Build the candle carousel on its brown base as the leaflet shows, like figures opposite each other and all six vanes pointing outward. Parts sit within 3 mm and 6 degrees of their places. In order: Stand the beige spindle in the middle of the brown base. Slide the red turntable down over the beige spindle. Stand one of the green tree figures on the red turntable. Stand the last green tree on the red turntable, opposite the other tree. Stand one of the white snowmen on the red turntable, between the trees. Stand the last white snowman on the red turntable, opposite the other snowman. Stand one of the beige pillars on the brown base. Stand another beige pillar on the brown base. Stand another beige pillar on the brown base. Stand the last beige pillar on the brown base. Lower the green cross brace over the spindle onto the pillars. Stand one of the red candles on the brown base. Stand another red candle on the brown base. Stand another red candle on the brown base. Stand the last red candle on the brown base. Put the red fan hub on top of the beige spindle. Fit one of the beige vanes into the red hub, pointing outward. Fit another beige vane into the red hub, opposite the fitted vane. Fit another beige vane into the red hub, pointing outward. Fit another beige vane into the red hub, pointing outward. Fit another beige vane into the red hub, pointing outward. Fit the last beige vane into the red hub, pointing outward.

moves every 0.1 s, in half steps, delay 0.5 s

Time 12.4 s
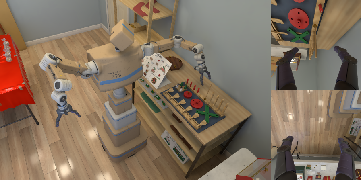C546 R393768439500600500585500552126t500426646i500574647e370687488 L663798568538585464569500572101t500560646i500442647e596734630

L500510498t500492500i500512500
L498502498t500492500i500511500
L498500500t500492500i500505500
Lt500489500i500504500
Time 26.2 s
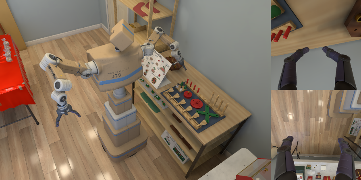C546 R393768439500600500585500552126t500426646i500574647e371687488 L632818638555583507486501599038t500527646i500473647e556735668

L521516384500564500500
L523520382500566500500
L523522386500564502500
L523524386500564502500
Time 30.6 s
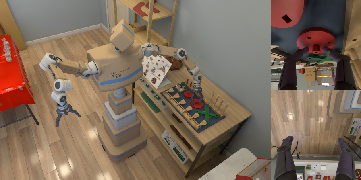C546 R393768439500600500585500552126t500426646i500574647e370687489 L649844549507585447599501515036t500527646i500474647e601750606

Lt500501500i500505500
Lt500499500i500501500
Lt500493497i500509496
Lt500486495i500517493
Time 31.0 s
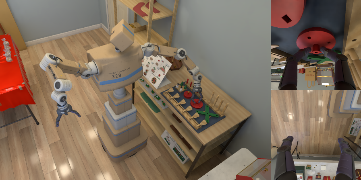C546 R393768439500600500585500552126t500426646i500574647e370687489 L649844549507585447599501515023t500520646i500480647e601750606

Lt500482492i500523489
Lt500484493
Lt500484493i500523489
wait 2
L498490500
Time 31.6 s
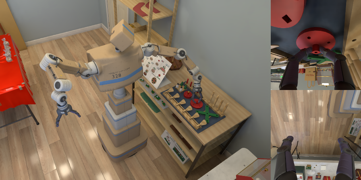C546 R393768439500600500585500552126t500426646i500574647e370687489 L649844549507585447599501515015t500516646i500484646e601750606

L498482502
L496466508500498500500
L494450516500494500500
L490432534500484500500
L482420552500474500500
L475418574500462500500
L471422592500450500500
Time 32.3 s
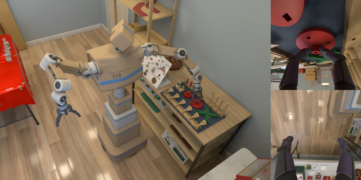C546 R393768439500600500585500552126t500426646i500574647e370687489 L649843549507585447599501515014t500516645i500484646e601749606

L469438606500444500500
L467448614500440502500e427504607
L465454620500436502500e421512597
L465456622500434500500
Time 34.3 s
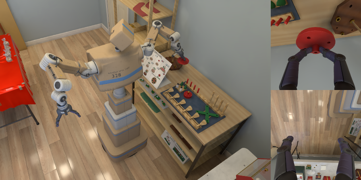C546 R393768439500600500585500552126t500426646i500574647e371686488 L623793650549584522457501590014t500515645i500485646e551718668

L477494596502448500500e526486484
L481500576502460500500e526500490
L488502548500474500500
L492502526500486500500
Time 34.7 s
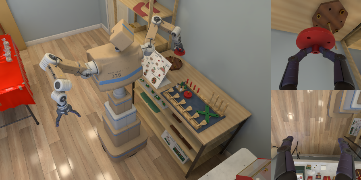C546 R393768439500600500585500552126t500426646i500574647e371687488 L617785675533585542421501561014t500515645i500485646e548706664

L496500510
L496500506502498500500
hold
hold
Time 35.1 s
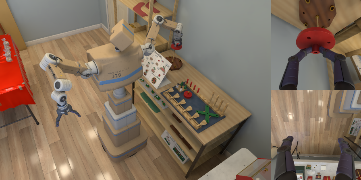C546 R393768439500600500585500552126t500426646i500574647e371687488 L612783696516585551404501528014t500515645i500484646e552703661

hold
hold
hold
hold
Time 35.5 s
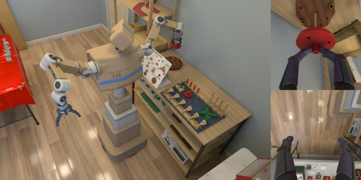C546 R393768439500600500585500552126t500426646i500574647e371687488 L611784699512585552402501522014t500515645i500484646e554704661

hold
L498500500
L500502500
L500506498
L500506500
L500508500
L498506500
L498506500
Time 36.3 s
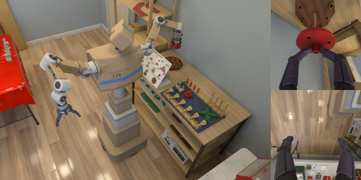C546 R393768439500600500585500552126t500426646i500574647e371687488 L611784699512585552402501522014t500515645i500484646e554704661

L498506500
L498508500
L498508500
L498506500
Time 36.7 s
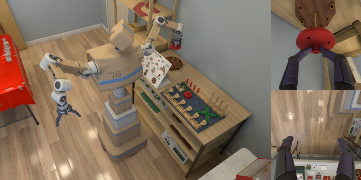C546 R393768439500600500585500552126t500426646i500574647e371687488 L612786699512585552402501522014t500515645i500484646e555705662

hold
hold
hold
L498504500
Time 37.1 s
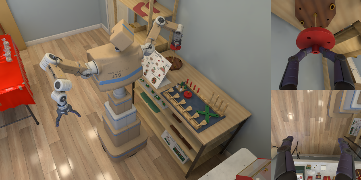C546 R393768439500600500585500552126t500426646i500574647e371687488 L612788699512585552402501522014t500515645i500484646e555706662

L498514500
L498530500
L498546500
L498560500
L498568500
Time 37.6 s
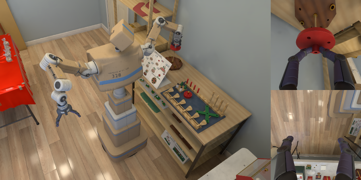C546 R393768439500600500585500552126t500426646i500574647e371687488 L612789699512585552402501522014t500515645i500484646e555707662

L498572500
L498572500
L498570500
L498572500
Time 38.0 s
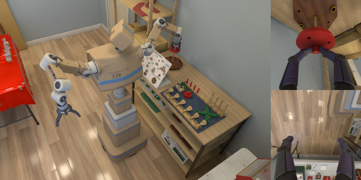C546 R393768439500600500585500552126t500426646i500574647e371687488 L612797699512585552402501522014t500515645i500484646e557710663

L498574498
L498570498
L498564500
L498554500
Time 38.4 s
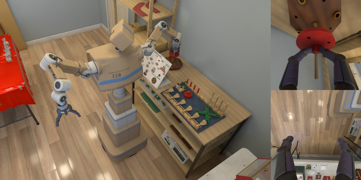C546 R393768439500600500585500552126t500426646i500574647e371687488 L612812700512585552402501522014t500515645i500484646e561718664

L498536498
L498522498
L498508500
L498500500
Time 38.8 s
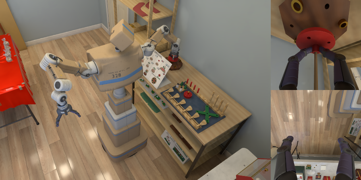C546 R393768439500600500585500552126t500426646i500574647e371687488 L612828699512584552402501522014t500515645i500485646e565727663

hold
hold
Lt500492497i500512495
Lt500499500i500501500
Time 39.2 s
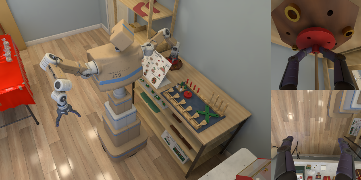C546 R393768439500600500585500552126t500426646i500574647e371687488 L612836699512584552402501522014t500515645i500485646e569733661

Lt500502500i500498500
Lt500504500i500496500
Lt500511500i500490500
Lt500520500i500480500
L498498500t500516500i500483500
Li500489500
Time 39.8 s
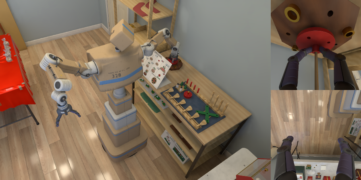C546 R393768439500600500585500552126t500426646i500574647e371687488 L612836699512585552402501522017t500517646i500483647e569733661

hold
Li500499500
L498494498
L498490496
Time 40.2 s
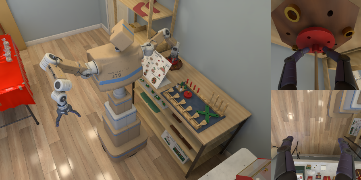C546 R393768439500600500585500552126t500426646i500574647e371687488 L612836699512585552402501522045t500532646i500470647e569733661

L496482492
L494474486
L494464474498504500500
L496458460496510500500
L500454442494524502500
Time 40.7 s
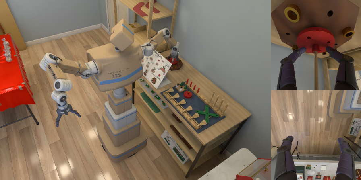C546 R393768439500600500585500552126t500426646i500574647e371687488 L612836699512585552402501522057t500537646i500463647e569733661

L503454422490538504500e466462512
L507454404486550506500e468464510
L511452390484560510500e472464506
L515452384484564512500
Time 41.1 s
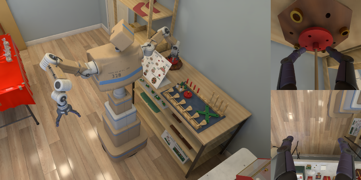C546 R393768439500600500585500552126t500426646i500574647e371687488 L611831696513585551403501523057t500537646i500463647e567730662

L515450384486566512500
L515452384486564514500
L515454384488564516500
L517462380488566518500
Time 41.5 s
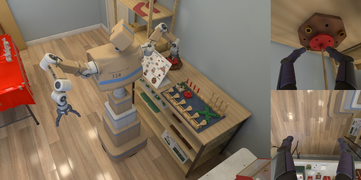C546 R393768439500600500585500552126t500426646i500574647e371687488 L612822681522588542411501545057t500537646i500463647e561722665

L519472378490568520500e546500476
L519488378492568520500
L519504380496566520500
L515526394498558518500
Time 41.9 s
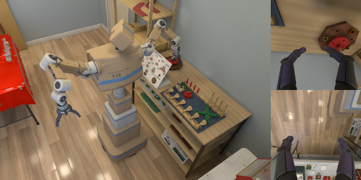C546 R393768439500600500585500552126t500426646i500574647e371687488 L615812657528593522439500579057t500537646i500463647e558715664

L511552416500546514500
L508574440500534510500
L504588462500522506500
L502586476500514502500
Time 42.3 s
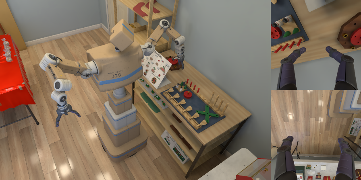C546 R393768439500600500585500552126t500426646i500574647e371687488 L619807632522598504482500598057t500537646i500463647e567714659

L500570486500508500500
L500546492500506500500
L498526496
L498510498
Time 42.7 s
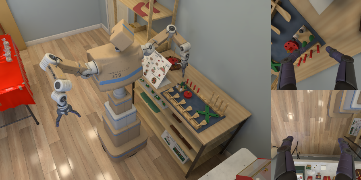C546 R393768439500600500585500552126t500426646i500574647e370687488 L622817613511599498516500599057t500537646i500463647e582721649

L498504500
hold
hold
hold
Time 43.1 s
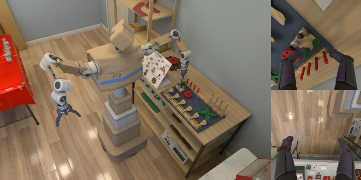C546 R393768439500600500585500552126t500426646i500574647e370687488 L622832609509600498524500597057t500537646i500463647e588728643

hold
hold
hold
L500504500t500495500i500505500
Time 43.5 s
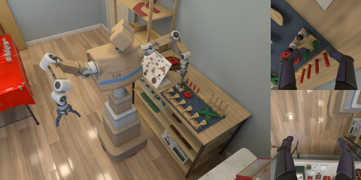C546 R393768439500600500585500552126t500426646i500574647e370687488 L622834609509600498524500597057t500537646i500463647e589729642

L500512500
L500522500t500495500i500505500
L502530500t500495500i500505500
L502532500t500495500i500505500
L500530500t500495500i500505500
L500522500t500495500i500505500
L500512500t500495500i500505500
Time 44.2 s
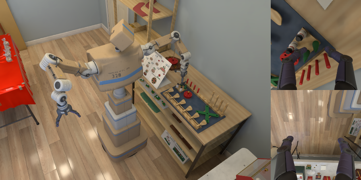C546 R393768439500600500585500552126t500426646i500574647e370687488 L623836608509600498524500597049t500533646i500467647e589730641

L498504500t500495500i500505500
L498500500t500495500i500505500
Lt500495500i500505500
Lt500495500i500505500
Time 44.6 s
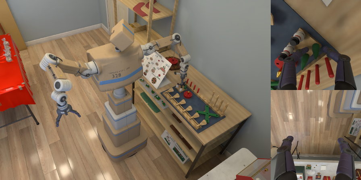C546 R393768439500600500585500552126t500426646i500574647e370687488 L623843608509600498524500597038t500527646i500472647e591733639

Lt500495500i500505500
Lt500497499i500506498
Lt500491496i500515494
Lt500485493i500523490
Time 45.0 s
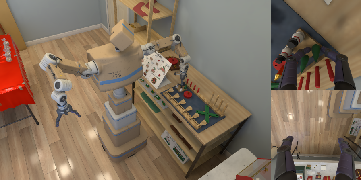C546 R393768439500600500585500552126t500426646i500574647e370687488 L623845608509600498524500597026t500521646i500478647e592734638

L498496502t500484493i500523490
L498492502t500484493i500524490
L498486502t500487495i500520492
L498474500t500492497i500513495
L498464502t500493498i500511497
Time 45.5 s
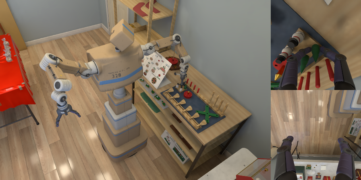C546 R393768439500600500585500552126t500426646i500574647e370687488 L623844608509600498524500597022t500519646i500480647e592734638

L496454514500498500500
L490450530500494500500
L484452554500488500500e466462540
L481456576498484500500
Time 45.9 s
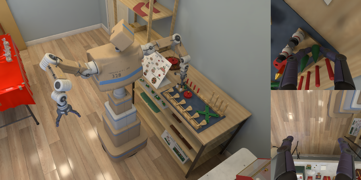C546 R393768439500600500585500552126t500426646i500574647e370687488 L623844608509600498524500597020t500518645i500481646e592734638

L475464598498478502500
L473472610500476502500
L471476616500474500500
L471478618500474500500
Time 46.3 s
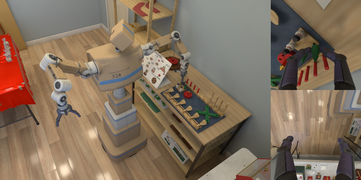C546 R393768439500600500585500552126t500426646i500574647e370687488 L623835611509600498522500597021t500518646i500480647e589729642

L469482618500474500500
L471488618500476500500e452488530
L471492618500474500500
L471498620500474500500
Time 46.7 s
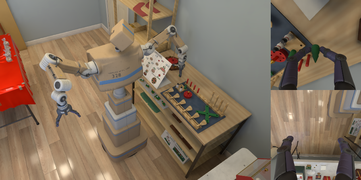C546 R393768439500600500585500552126t500426646i500574647e370687488 L618828629509600499509500600021t500518646i500480647e579719651

L471502618500474500500
L471506618500474500500
L471512612500476500500
L473516604500476500500
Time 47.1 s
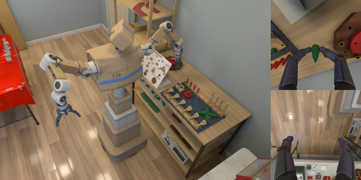C546 R393768439500600500585500552126t500426646i500574647e371687488 L613825653509600500491501600021t500518646i500480647e569714657

L479516586502480500500t500491497i500514495
L483514568502486500500t500489496i500516494
L488510542502492500500t500488495i500519493
L494506522502494500500t500490496i500516494
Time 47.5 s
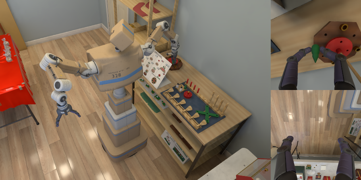C546 R393768439500600500585500552126t500426646i500574647e371687488 L607826677509600501472501596021t500518646i500480647e563716662

L496502508t500493497i500511496
L498500504t500493498
hold
hold
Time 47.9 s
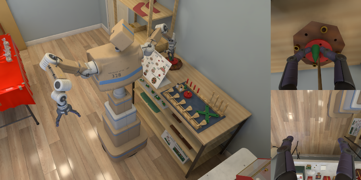C546 R393768439500600500585500552126t500426646i500574647e371687488 L602830696508600502459502591021t500518646i500481647e562724664

hold
hold
hold
hold
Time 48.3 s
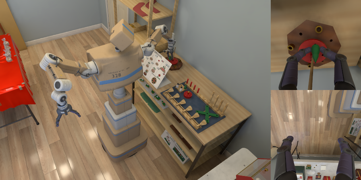C546 R393768439500600500585500552126t500426646i500574647e371687488 L602831699508600503457501590021t500518646i500481646e562726665

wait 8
L500500498
L502504498
L502506498
L500506500
L498508500
L498508500
L498508500
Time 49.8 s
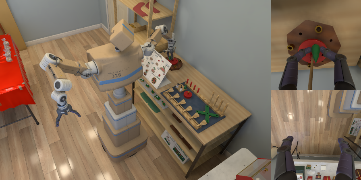C546 R393768439500600500585500552126t500426646i500574647e371687488 L602831699508600503457501590021t500518646i500481646e562726664

L498508500
L498508500
L498508500e492516506
Le494514504
